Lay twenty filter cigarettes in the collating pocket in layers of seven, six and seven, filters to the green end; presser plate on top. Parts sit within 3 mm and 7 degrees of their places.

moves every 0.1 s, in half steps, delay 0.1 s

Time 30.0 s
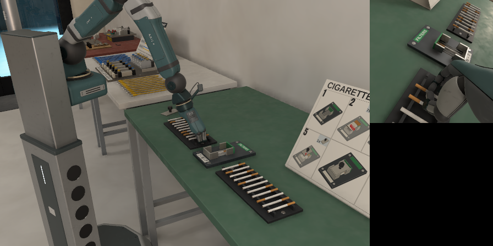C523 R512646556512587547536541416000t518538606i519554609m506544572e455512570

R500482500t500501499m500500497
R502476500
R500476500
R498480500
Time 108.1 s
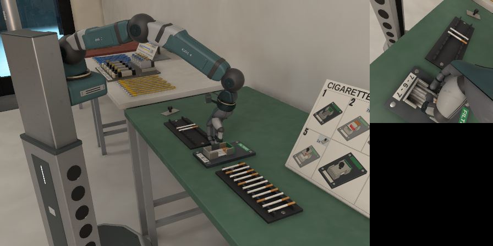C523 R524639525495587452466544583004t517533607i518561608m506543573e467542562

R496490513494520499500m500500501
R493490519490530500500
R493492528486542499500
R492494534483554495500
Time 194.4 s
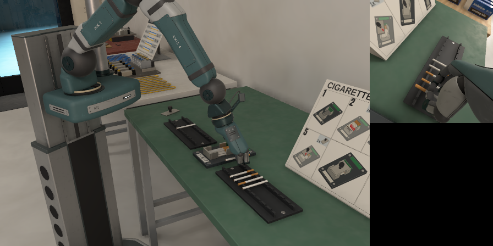C523 R539636496512588547532541415000t518536606i519553608m507544568e472509518

R466502595508498509500
R474502580507498507500
R482504558505498505500
R490506536503498504500
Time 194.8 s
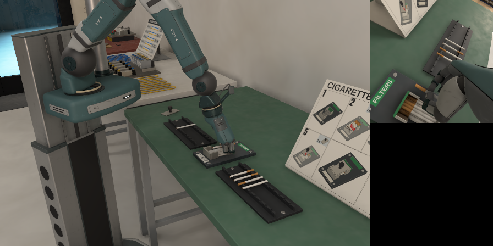C523 R531637516506585552530548418000t518536606i519553608m507544568e471504527

R497510517
R501512506
R500510502
hold
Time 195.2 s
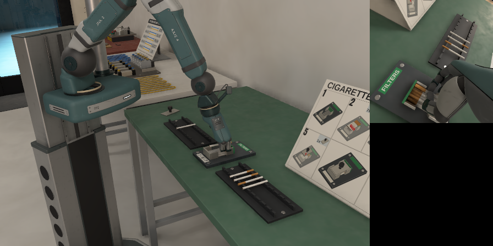C523 R530639521505585553530549418000t518536606i519553608m507544568e472505529

hold
R500500500
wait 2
R500508500
R500516500
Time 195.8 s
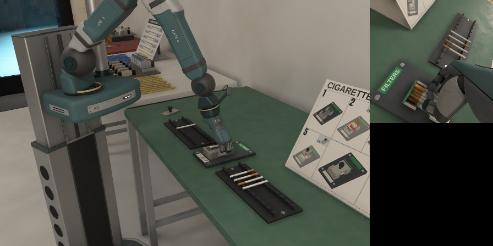C523 R530639521505585553530549418000t518536606i519553608m507544568e473505529

R500520500
R500520500
R498516500
R498510500
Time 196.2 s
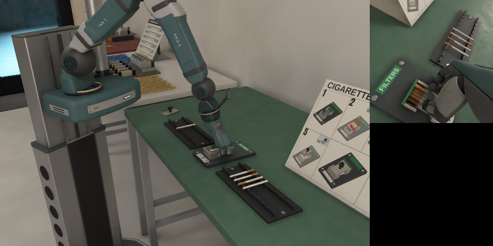C523 R530644521504585553530549419000t518536606i519553608m507544568e475508528

R500506500
Rt500502499i500498499
Rt500501500i500499500
Rt500499500i500501500
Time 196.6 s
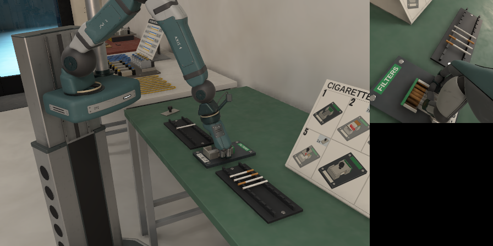C523 R530645521504585553530549419000t518536606i519553608m507544568e476509528

Rt500496500i500503500
Rt500494500i500506500
Rt500497500i499507500m500500502
Rm500500504
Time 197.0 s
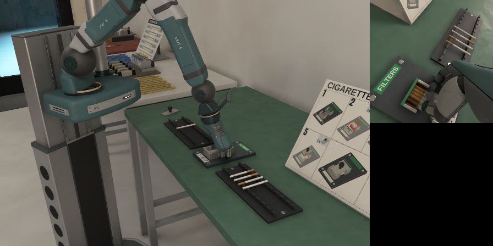C523 R530645521505585553530549419001t518533606i519556608m507544568e476509528

Rt500501500m500500504
Rm500500503
Ri499501500
hold
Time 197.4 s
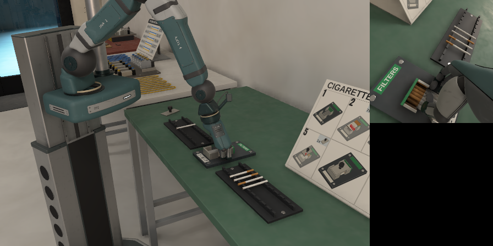C523 R530645521505585553530549418004t518533606i518560608m507544573e476509528

Ri499502500
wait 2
R500496500i500501500
R500492500
R500488500
R498486502i500499500m500500501
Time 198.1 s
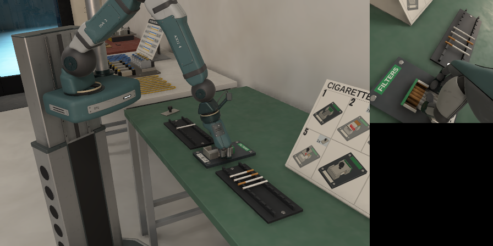C523 R530644521505585553530549418005t518533606i518562608m507544573e475508528

R498482502
R500478500
R502480498500496502500
R503486495499490504500
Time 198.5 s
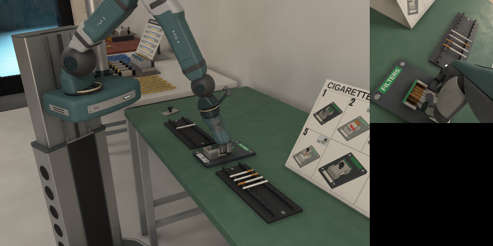C523 R529639521504585553530549419004t518533606i518561608m507544574e473505529

R506490491497480505500
R508490486495470507500
R509492482494458511500
R511492480494446513500
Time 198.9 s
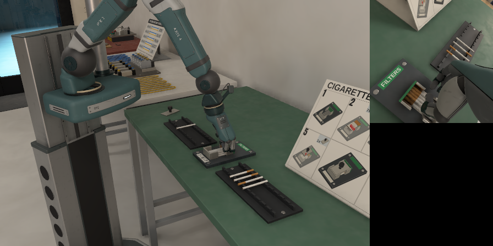C523 R530637519491586550543549424004t518533606i518561608m507544574e472505528

R514494475495434515500
R515494471495424515500
R515496469497414517500
R515498469499410516500
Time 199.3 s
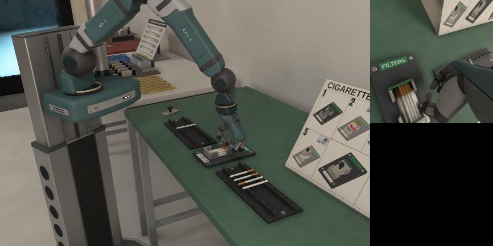C523 R532636512458585532570553452004t518533606i518561608m507544574e476509526

R515500471501408516500
R513498471505406515500
R511500470507406515500
R509502468511406514500
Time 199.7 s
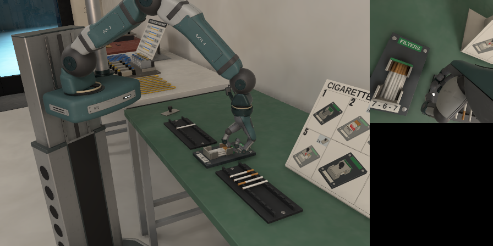C523 R534635504438578495578562508004t518533606i518561608m507544574e481517523

R507502468512406512500
R505500469516408511500
R505502469518408511500
R504504467522410508500
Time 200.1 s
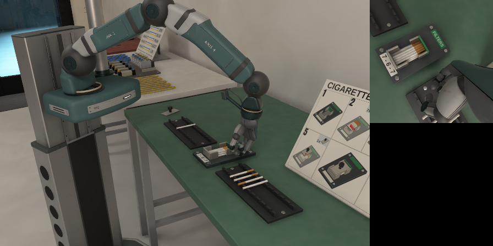C523 R536635496447575461546565561004t518533606i518561608m507544574e485525521

R504502467524414508500
R503502469523422506500
R503504473523432504500
R504506477521444504500
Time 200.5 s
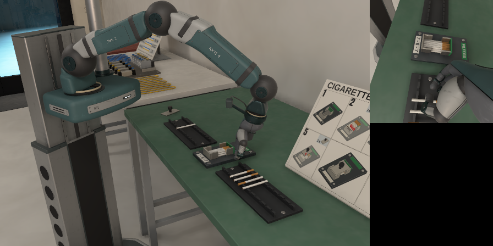C523 R537636488472581448496553585004t518533606i518561608m507544574e487531518

R503508481517456503500
R501508486514466501500
R501508492510478500500
R501508496506486499500
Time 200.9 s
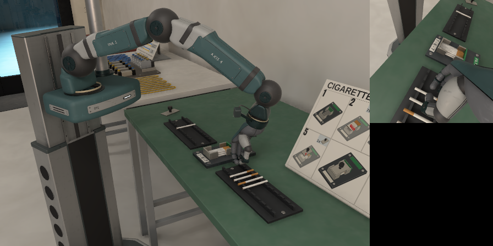C523 R538638484486587452468542585004t518533606i518561608m507544574e488536516

R502512498
R500512500
R500508502
R500504502
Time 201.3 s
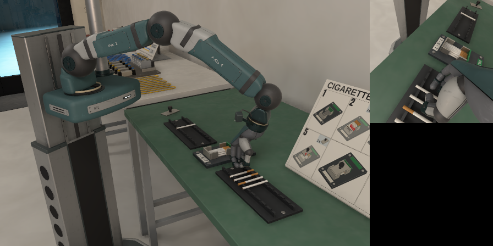C523 R539641483489588453464540584004t518533606i518561608m507544574e488538515

hold
hold
hold
R500512500
R498522500
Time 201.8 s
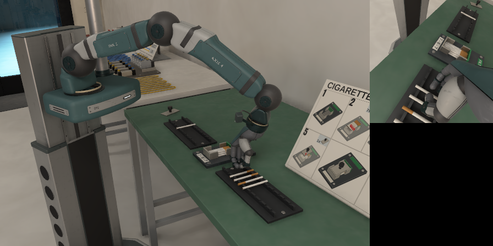C523 R539641484489588453464541584004t518533606i518561608m507544574e489538515

R500524500
R500518498
R500512500500500500500
R500506500
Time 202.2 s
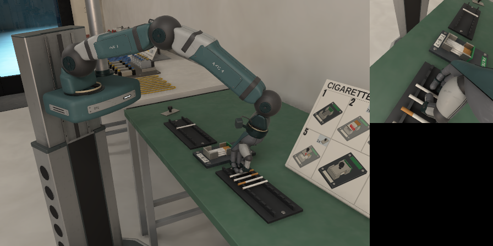C523 R539646484488588453464540584004t518533606i518561608m507544574e489542515

R500504500
hold
Rt500505500i501495500
hold
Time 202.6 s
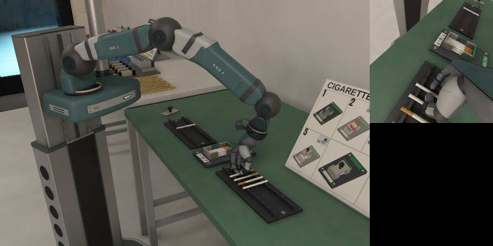C523 R539647484488588453464540584004t518533606i518561608m507544574e490542514

Ri500495500
Ri500495500
Ri500495500
Rt500501500i500499500
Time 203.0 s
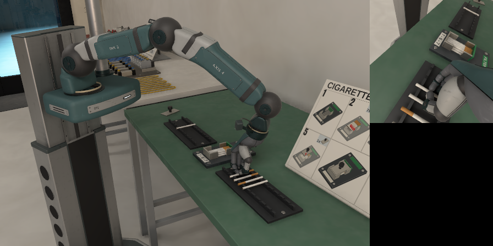C523 R539647484488588453464540584000t518538606i519555608m507544574e490542514

Rt500498500i500499499
Rt500500499i500497498m500500499
R500496498m500500497
R500490498
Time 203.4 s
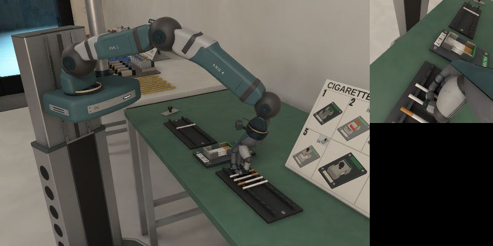C523 R539647484488588453464540584000t518537606i519554608m507544574e490542515

R500484498m500500497
R500480500t500502499i500498499m500500497
R500476500
R500478500
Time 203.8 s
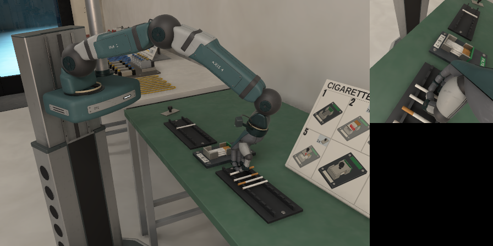C523 R539643483489588453464541584000t517537606i519553608m507544570e489540515

R498484500
R500490500
R500494500
hold
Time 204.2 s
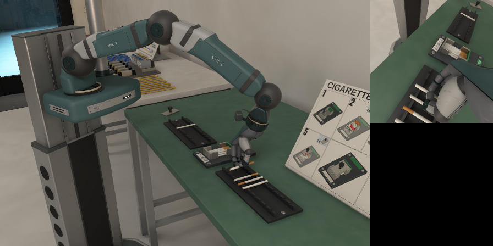C523 R539640483489588453464541584000t517537606i519553608m507544569e488538515

hold
hold
R495490517498500500500
R486478537496502499500
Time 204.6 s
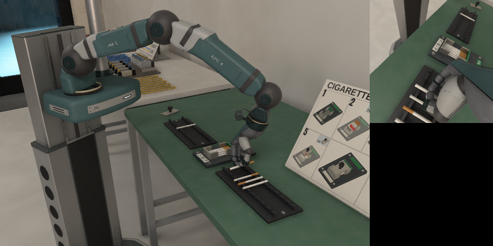C523 R538639484488587453464540584000t517537606i519553608m507544569e488538515

R477476565493502495500
R467482589491504494500
R461488602491504494500
R460494605491502494500
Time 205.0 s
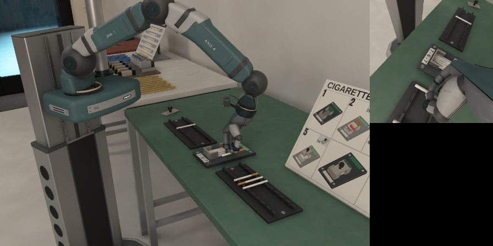C523 R532635503491585448469548582000t517537606i519553608m507544569e484520527

R459500601492500491500
R461506592495500493500
R471514568495500495500
R483520540497500496500
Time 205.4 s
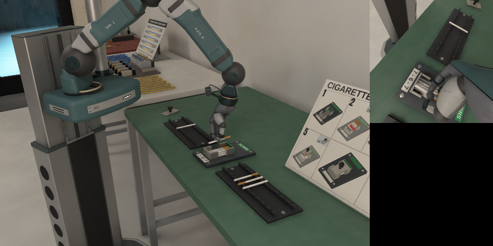C523 R525635522496582443471553580000t517537606i519553608m507544569e481512537

R492520514
R498514500
R499508496
R499504496
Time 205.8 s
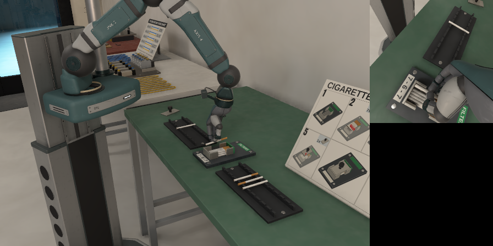C523 R523639526496582443472554579000t517537606i519553608m507544569e481513540

R500502498
hold
hold
R502506500
R502514498
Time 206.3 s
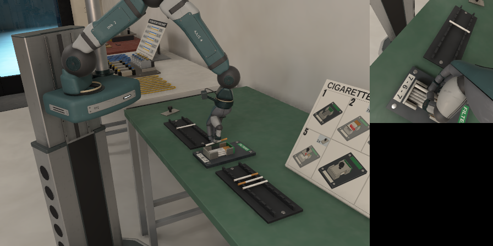C523 R523640526496582443472554579000t517537606i519553608m507544569e482513540

R502520498
R500520500
R500514500
R500510500
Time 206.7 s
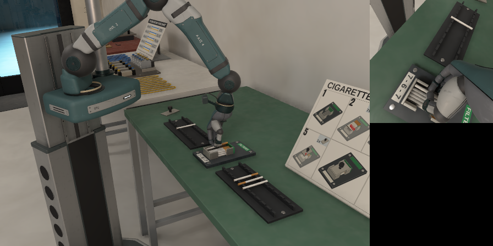C523 R524644526496582443472554579000t517537606i519553608m507544569e484516539

hold
R500502498
Rt500501500i500499500
Rt500499500i500501500
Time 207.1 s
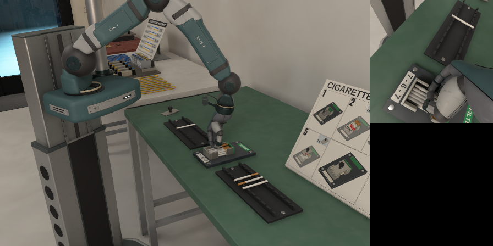C523 R524645525496582443472554579000t517537606i519553608m507544569e484517539

Rt500496500i500503500
Rt500495500i499505500
Rt500497500i499507500m500500502
hold
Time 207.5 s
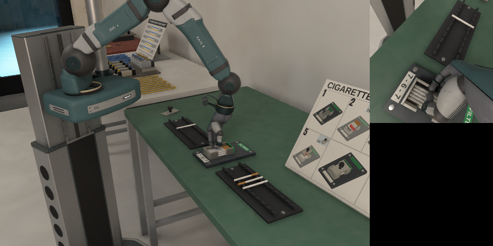C523 R524645525496582443472554579002t517533606i518557608m507544569e484517539

Rt500501500m500499503
Rm500500502
Ri499503501
R498502502
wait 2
R500496502i499503501
R500488502i499504501
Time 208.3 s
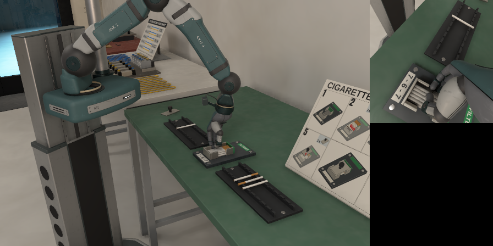C523 R524645525496582443472554579003t517534606i518560607m507544572e484516539

R500480502i500501500m500500501
R500474498i500499500
R505466483m499500502
R515460461503502504500t500500501
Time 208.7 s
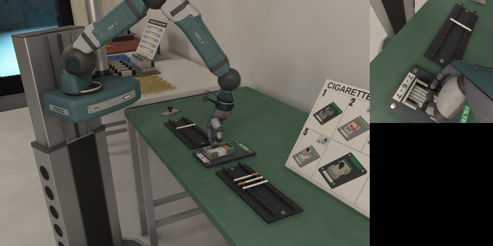C523 R524641525496582443472554579004t517534606i518562608m507544573e482514539

R528464428505502507500
R539474400508500509500
R545486384510500508500
R546496382510498508500
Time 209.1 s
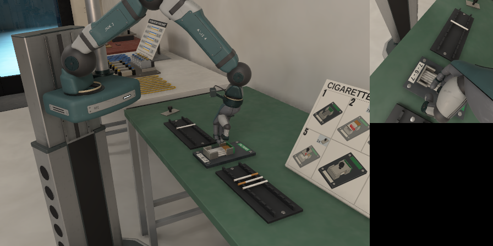C523 R529633510493584446470550581004t517533607i518562608m506543574e482516531

R545506386510496508500
R542516395509496506500
R533530423507496503500
R521538456504498501500
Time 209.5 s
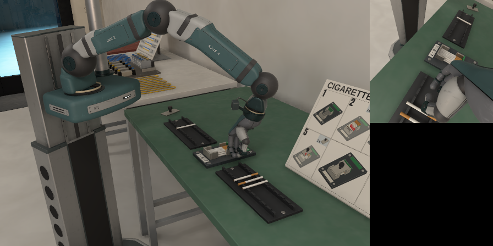C523 R539635482488588453465540585004t517533607i518562608m506543574e488538514

R511530484
R506518499
R503508504
R500504502
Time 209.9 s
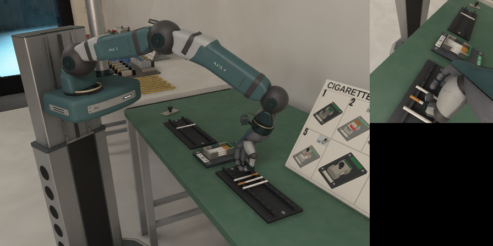C523 R541640478487588454464539585004t517533607i518562608m506543574e489544512

R500502502
hold
hold
R500500500
R500502500
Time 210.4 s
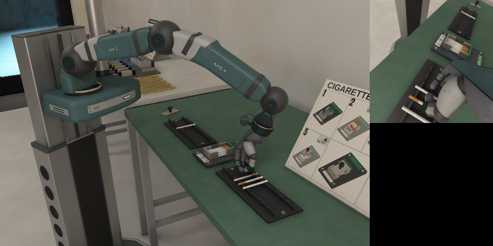C523 R541641478488588454464539585004t517533607i518562608m506543574e489545512

R500512500
R500522498
R498524498
R500518500
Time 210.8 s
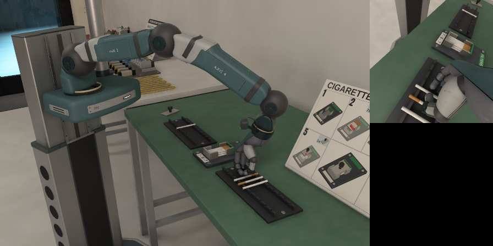C523 R541644478488588454464539585004t517533607i518562608m506543574e489546512

R500512500
R500506500
R500502500
Rt500504500i501494500
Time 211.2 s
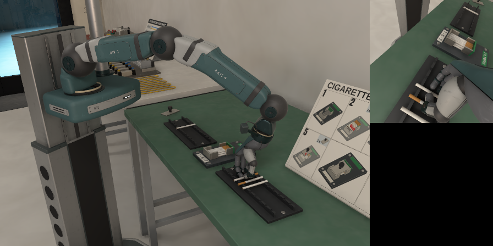C523 R541646478488588454464539585004t517533607i518562608m506543574e490548512

hold
Ri501494500
Ri500494499
Ri500495499
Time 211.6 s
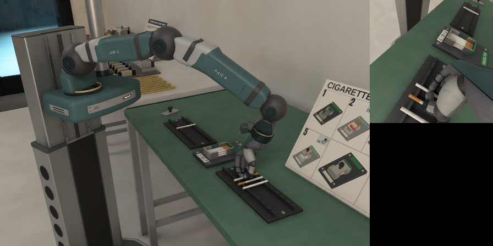C523 R541646478488588454464539585000t517537607i519556609m506543574e490548512

Rt500502500i500499500
Rt500504499
Rt500501499i500497499
Ri501496498m500500497
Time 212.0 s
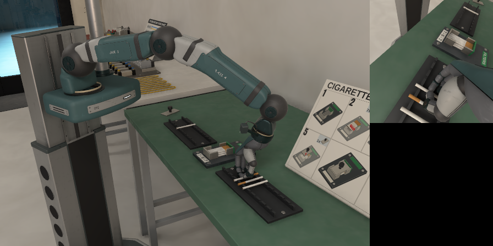C523 R541646478488588454464539585000t517539607i519555609m506543574e490548512

R500496500t501501499i501495498
R500488498m500500497
R500480498t500502499m500500497
R500478500
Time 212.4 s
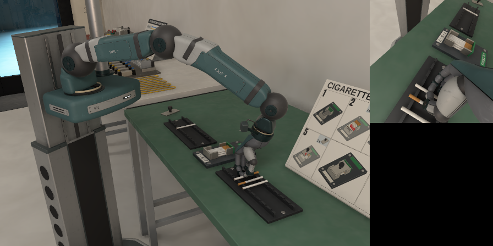C523 R541645478488588454464539585000t518537607i519553609m506543571e490548512

R500478500
R500480500
R498486500
R498492500
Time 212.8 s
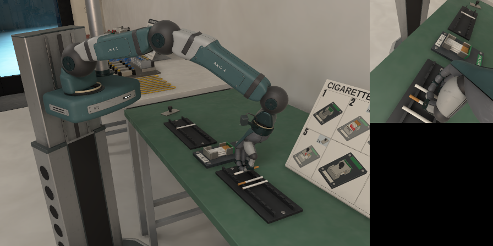C523 R541640478488588454464539585000t518537607i519553609m506544569e489544512

R500496500
hold
hold
R496490513
R489482530498500498500
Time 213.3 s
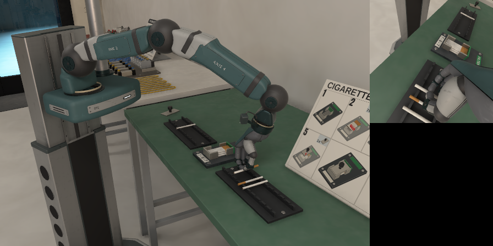C523 R541639478488588454464539585000t518537607i519553609m506543569e489543512

R479480554495502497500
R471482576493504497500
R465486591491504495500
R461492600491504494500
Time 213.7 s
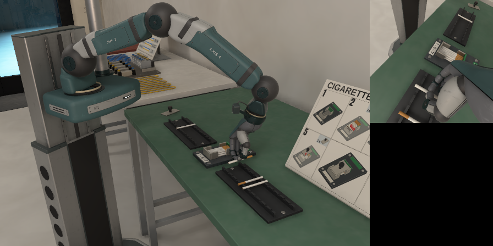C523 R537636490489587451466543584000t518537607i519553609m506543569e487530519

R459496601491502494500
R461498598493502493500
R463504590493500493500
R465508579495500493500
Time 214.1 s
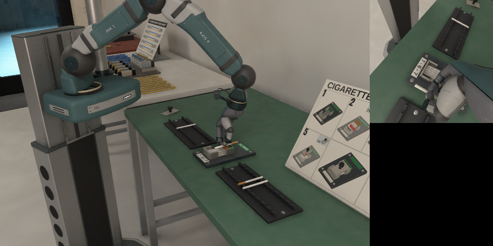C523 R529634512493583445471551581000t518537607i519553609m506543569e482516532

R475514555
R485518531498498498500
R494518511
R498514500
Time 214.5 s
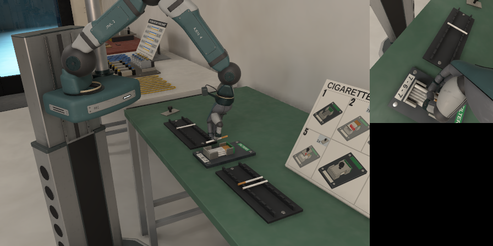C523 R524638527496582443472554579000t517537607i519553609m506543569e481512540

R499508496500500500500
R499504496
hold
hold
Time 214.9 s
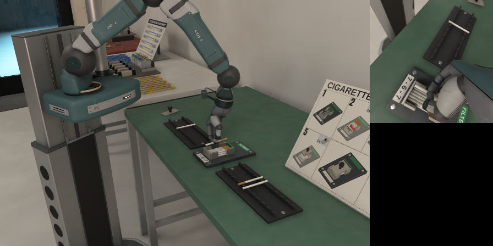C523 R523639526496582443472554579000t517537607i519553609m506543569e482513540

hold
R502506500
R502514498
R500516500
R498514500
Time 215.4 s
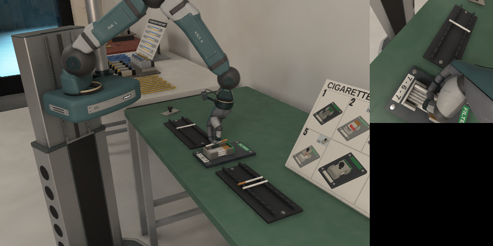C523 R524641526496582443472554579000t517537607i519553609m506543569e482514540

R498510502
R498508502
hold
R500504500t500502499i500498498
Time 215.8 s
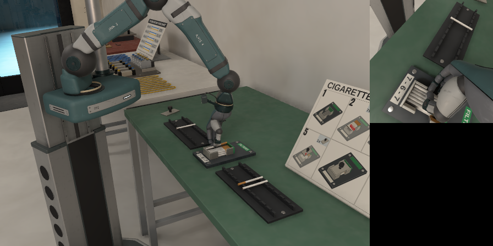C523 R523644527496582443472554579000t517537607i519553609m506543569e484515540

Rt500501500i500499500
Rt500499500i500501500
Rt500496500i500503500
Rt500494500i499505500
